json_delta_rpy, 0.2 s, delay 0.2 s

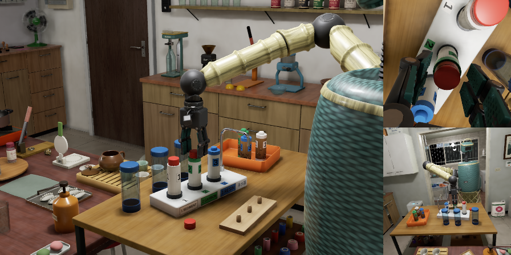R 723 -21 1070, 0 0 -100, 95 30 0, 53. Base. Camera -453 936 1616, 74 -60 -29, -63 -78 -1

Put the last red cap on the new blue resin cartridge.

{"arm": {"position": {"x": -12.1, "y": 11.7, "z": 20.7}}}
